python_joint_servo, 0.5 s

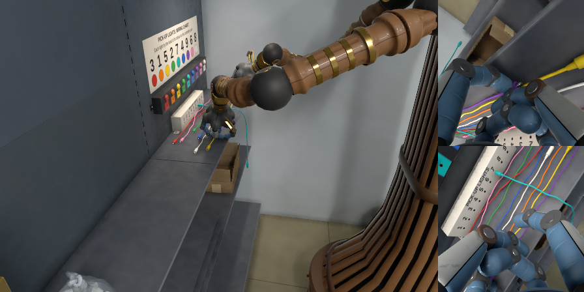R joints 50 42 -89 121 -2 -104 -116, 709 -211 1141, 65 -33 -68, -66 18 -73, 0, tips 0 21 148, 20 0 179, 0 -23 104, -20 0 179. L joints 28 70 -103 86 69 -55 -28, 744 -23 992, 19 -30 -93, 5 95 -30, 0, tips 0 -23 142, 12 1 159, 0 21 101, -14 0 161. Torso joints 553. Base. Camera 399 1190 1641, 24 -84 -48, -97 -24 -5
right.servo_j([0.874, 0.740, -1.555, 2.116, -0.039, -1.821, -2.030])
right.gripper.move(0.000)
right.move_thumb(0.000, 0.021, 0.148)
right.move_index(0.020, 0.000, 0.179)
right.move_middle(0.000, -0.023, 0.104)
right.move_ring(-0.020, 0.000, 0.179)
left.servo_j([0.482, 1.226, -1.798, 1.496, 1.199, -0.966, -0.485])
left.gripper.move(0.000)
left.move_thumb(0.000, -0.023, 0.142)
left.move_index(0.012, 0.001, 0.159)
left.move_middle(0.000, 0.021, 0.101)
left.move_ring(-0.014, 0.000, 0.161)
torso.move(0.553)
base.move(0.000, 0.000, 0.000)

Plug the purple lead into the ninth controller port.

right.move_thumb(0.000, 0.022, 0.147)
right.move_index(0.020, -0.001, 0.179)
right.move_middle(0.000, -0.023, 0.105)
right.move_ring(-0.019, 0.000, 0.179)
left.servo_j([0.489, 1.235, -1.790, 1.514, 1.201, -0.978, -0.479])
left.move_thumb(0.000, -0.028, 0.136)
left.move_index(0.009, 0.002, 0.157)
left.move_middle(0.000, 0.022, 0.101)
left.move_ring(-0.011, 0.000, 0.159)
base.move(0.000, 0.000, 0.001)
